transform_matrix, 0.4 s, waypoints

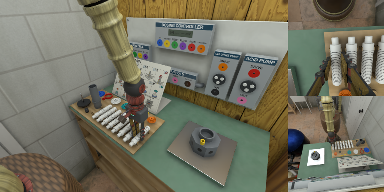R 490 -109 42, 1 -1 -100, 22 98 0, 26. Base. Camera 112 -348 571, 73 39 -56, 45 -89 -3
matrix: -0.975 0.221 0.007 0.490 0.221 0.975 -0.006 -0.109 -0.008 -0.005 -1.000 0.042; gripper: 0.026
base: 0.000 0.000 0.000

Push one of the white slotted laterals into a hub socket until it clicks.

matrix: -0.961 0.275 0.009 0.503 0.275 0.961 -0.009 -0.142 -0.012 -0.006 -1.000 0.094; gripper: 0.018
